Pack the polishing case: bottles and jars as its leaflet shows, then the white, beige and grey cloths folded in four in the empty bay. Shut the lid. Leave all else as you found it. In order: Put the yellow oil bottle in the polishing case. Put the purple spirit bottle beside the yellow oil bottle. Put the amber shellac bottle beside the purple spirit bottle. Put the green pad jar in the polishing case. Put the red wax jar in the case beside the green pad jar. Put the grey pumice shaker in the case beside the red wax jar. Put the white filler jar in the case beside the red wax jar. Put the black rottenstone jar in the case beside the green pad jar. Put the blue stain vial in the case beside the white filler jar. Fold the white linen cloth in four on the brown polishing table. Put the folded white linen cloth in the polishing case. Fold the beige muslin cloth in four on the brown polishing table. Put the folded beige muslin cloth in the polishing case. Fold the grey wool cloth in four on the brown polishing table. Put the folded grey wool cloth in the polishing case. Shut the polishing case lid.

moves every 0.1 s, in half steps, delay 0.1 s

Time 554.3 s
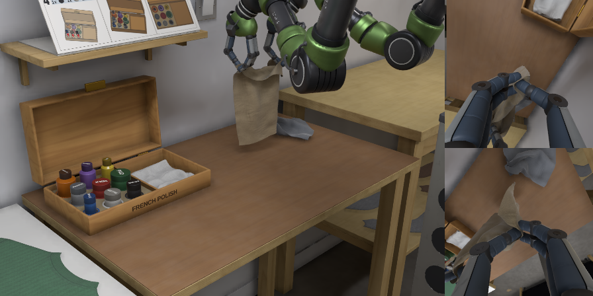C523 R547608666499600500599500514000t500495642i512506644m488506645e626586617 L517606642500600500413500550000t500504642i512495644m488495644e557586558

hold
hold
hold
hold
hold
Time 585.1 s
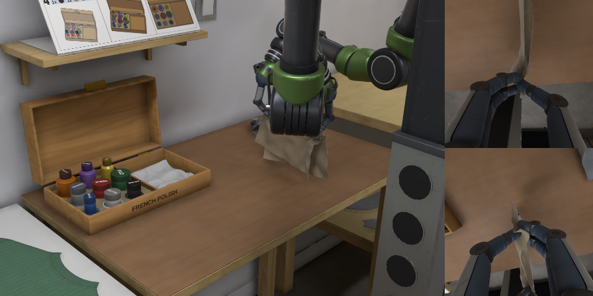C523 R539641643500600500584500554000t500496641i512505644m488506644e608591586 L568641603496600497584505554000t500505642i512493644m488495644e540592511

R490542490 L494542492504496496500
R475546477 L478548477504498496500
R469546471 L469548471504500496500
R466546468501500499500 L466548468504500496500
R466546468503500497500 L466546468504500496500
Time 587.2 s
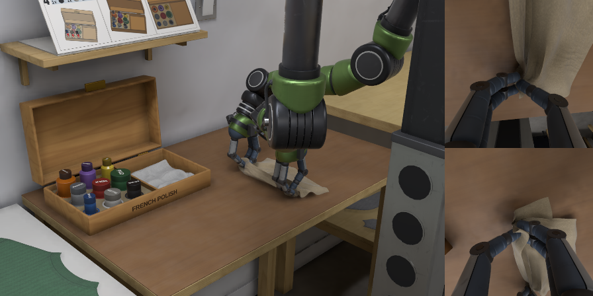C523 R521674628504600503583495556000t500496641i512505644m488506644e598588587 L550675589504600503583495556000t500505642i512493644m488495644e538593495

R501498499500502503500t500507497i500494497m500493497
Rt500494502i500505501m500504501
R501498499499504501500t500488504i500510502m500508502
Rt500484504i500512502m500511502
R503498497499504501500t500490503i500508502m500508502
Rt500493501i500507501m500507501
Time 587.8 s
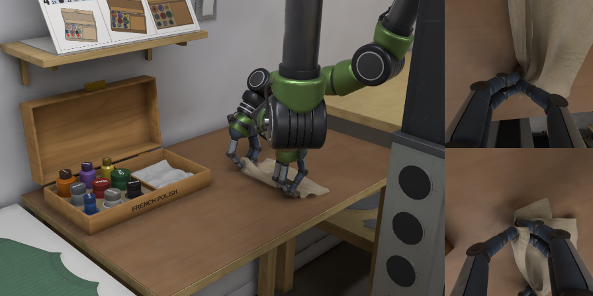C523 R521674628503600502584496555011t500486645i512513646m488513646e598588587 L550675589504600503583495556000t500505642i512493644m488495644e538593495

R503498497500504503500i500504500m500504500
Rt500495500i500505500m500505500
R504498498500504500500t500498500i500503500
R503498500499504501500t500495500i500506500m500506500
Rt500497500i500503500m500503500
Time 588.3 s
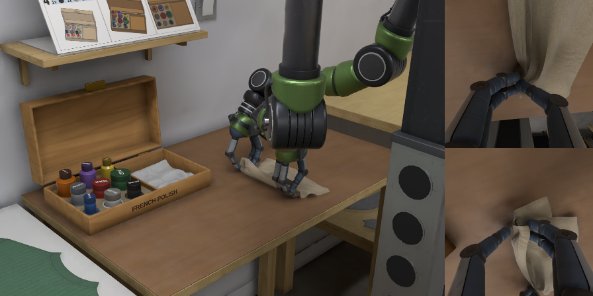C523 R521674628502600502585497553027t500477646i512521647m488521647e599589587 L550675589504600503583495556000t500505642i512493644m488495644e538593495

R501498499499504501500t500494500i500506500m500506500
Rt500497500i500503500m500503500
R503498497499504501500t500494500i500506500m500506500
Rt500497500i500503500m500503500
R503496497500504503500t500494500i500507500m500507500
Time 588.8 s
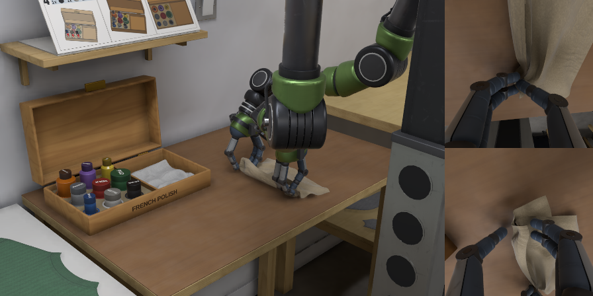C523 R521674628502600501586498550040t500471646i512528647m488528647e600589586 L550675589504600503583495556000t500505642i512493644m488495644e538593495

R501496499t500498500i500503500m500503500
R501496499500504503500t500493500i500507500m500507500
Rt500497500i500503500m500503500
R501498499499504501500t500493500i500507500m500507500
Rt500497500i500503500m500503500
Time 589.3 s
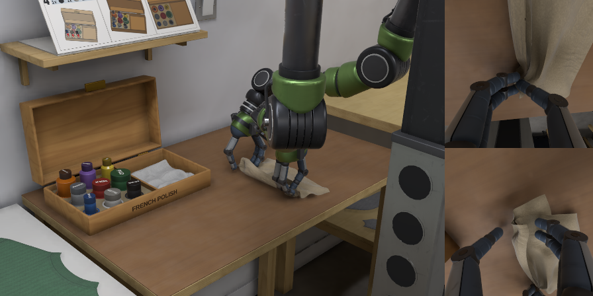C523 R521673628500600500588500548054t500464646i512535647m488535647e601589586 L550675589504600503583495556000t500505642i512493644m488495644e538593495

R504498498500504500500t500493500i500507500m500507500
R504498498500504500500t500497500i500503500m500503500
R504498498499504501500t500493499i500507499m500507499
Rt500496499i500504499m500504499
R501498499500504503500t500493500i500507500m500507500
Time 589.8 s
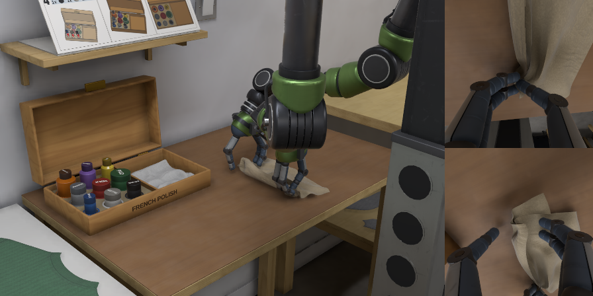C523 R521673628500600500589500546068t500457646i512542647m488542647e602589585 L550675589504600503583495556000t500505642i512493644m488495644e538593495

Rt500495500m500505500
hold
hold
hold
R501502499
R501508499
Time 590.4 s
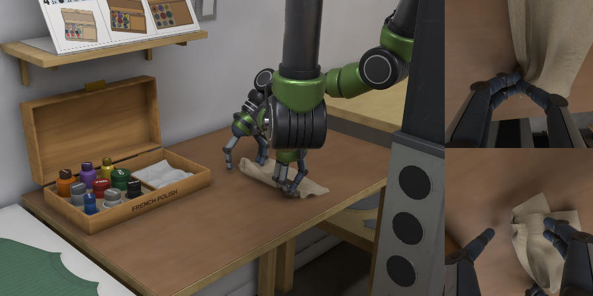C523 R522673628498600500590502544081t500450645i512548647m488548647e602590585 L550675589504600503583495556000t500505642i512493644m488495644e538593495

R501512499
R501512499
R501510499
R501508499
hold
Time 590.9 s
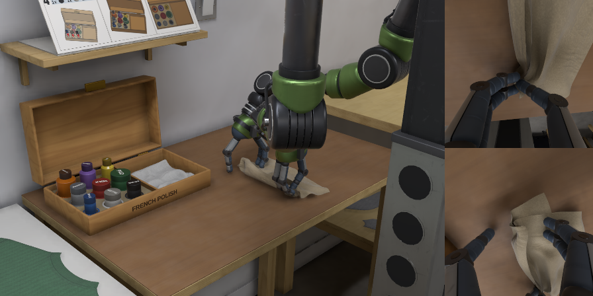C523 R522676628499600500590502544081t500450645i512548647m488549647e602589585 L550675589504600503583495556000t500505642i512493644m488495644e538593495

hold
R498504496t500505500i500497500m500496500
R496502496t500503500
R494502495t500507500i500494500m500494500
R493502496t500515499i500486500m500487500
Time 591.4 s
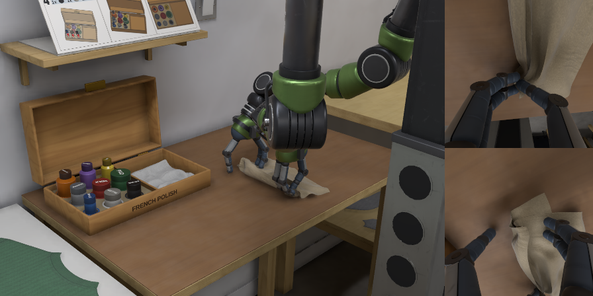C523 R521676628499600500590501544078t500453645i512548646m488548646e601589585 L550675589504600503583495556000t500504642i512493644m488495644e538593495

R494502495t500501500i500499500m500499500
R493502493t500509499i500492500m500492500
R493502493t500497500i500498500m500498500
R493502493t500501500i500495500m500495500
R491502495
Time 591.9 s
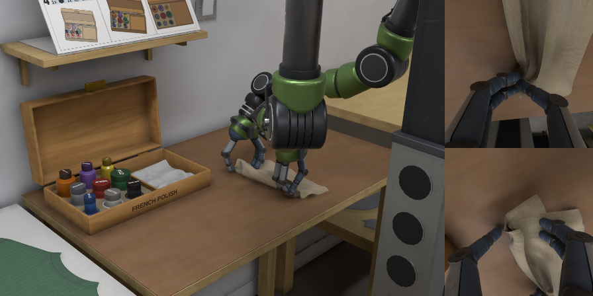C523 R520676627499600500590501544061t500463645i512540646m488540646e600589586 L550674589504600503583495556000t500505642i512493644m488495644e538593495

R491502495499500501500t500502500i500496500m500495500
R491502495t500504500i500497500m500497500
R494502495t500511499i500492500m500492500
R494502495t500501500i500499500m500499500
R494502495t500508499i500492500m500492500
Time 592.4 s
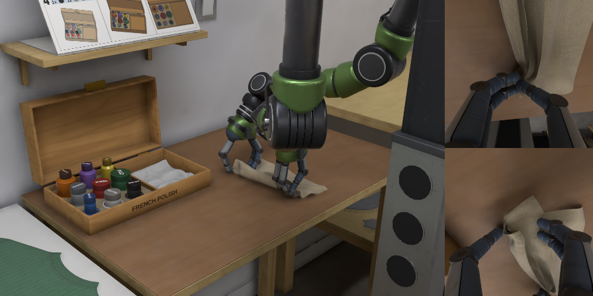C523 R518676627499600500590501544054t500466645i512537646m488537646e599588586 L550675589504600503583495556000t500505642i512493644m488495644e538593495

R493502493t500517496i500485498m500484498
R493502493t500527491i500477495m500477495
R491502495t500525490i500478494m500477494
R493500496t500513496i500487497m500486497
Rt500500503i500497501m500496501
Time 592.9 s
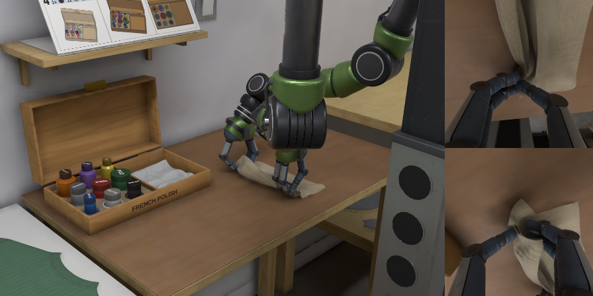C523 R516676626499600499590501544006t500492638i512515642m488515642e597588587 L550675589504600503583495556000t500504642i512493644m488495644e538593495

Rt500494506i500502503m500502503
R500498497t500494505i500503503
Rt500495503i500503502m500503502
Rt500496503i500502502
Rt500497502m500502501
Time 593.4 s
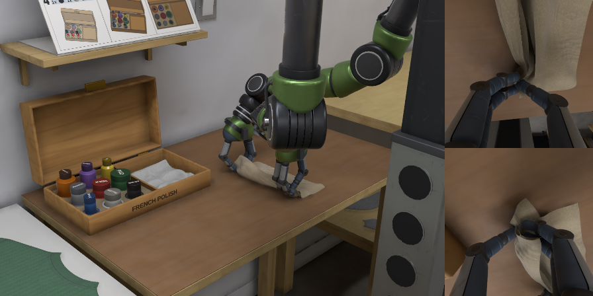C523 R515676625498600499590502544008t500489642i512514644m488514644e597588587 L550674589504600503583495556000t500505642i512493644m488495644e538593495

Ri500502501m500502501
Rt500499501i500502501
Rt500499501
R500498500t500498500i500503501m500502501
R501492501t500495500i500506501m500505501
R495484511500502500500t500492500i500508501m500508501
R484478529501508499500t500487501i500512501m500512501
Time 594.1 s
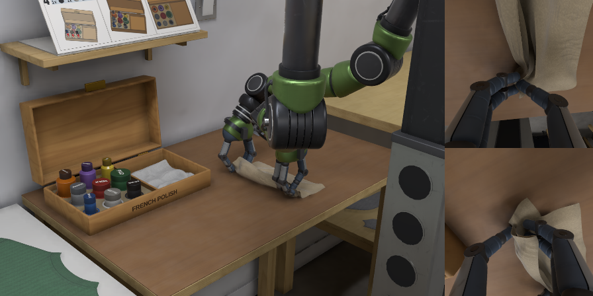C523 R515676625499600499590502544015t500484645i512516646m488516646e597588587 L550675589504600503583495556000t500505642i512493644m488495644e538593495

R479474543501516499500t500492501i500507501m500507501
R490476548500526497500t500491500i500508500m500508500
R508478544501534499500i500506500
R525480535500542500500t500495500i500505500m500505500
R537484521500544500500t500495500i500505500m500505500
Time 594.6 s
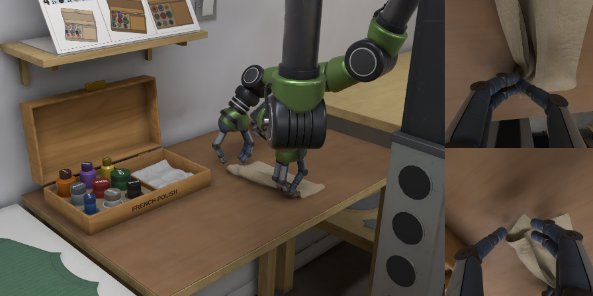C523 R513671634500600500595500532042t500470645i512529647m488529647e595587590 L550675589504600503583495556000t500504642i512493644m488495644e538593495

R542484517500546500500t500497500
R544488511500546500500t500497500i500503500m500504500
R544490506500546500500i500502500m500502500
R544494497501546499500t500498500i500502500m500502500
R545498490501546499500
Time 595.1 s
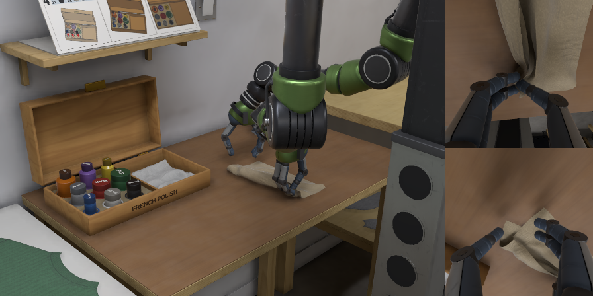C523 R521669637500600499600500500052t500465645i512533647m488534647e603590585 L550674589504600503583495556000t500504642i512493644m488495644e538593495

R546500483500546497500t500498500i500502500m500502500
R546502480500548497500
R545502479500546497500t500498500i500502500m500502500
R545502479500546497500
R538502483500538500500
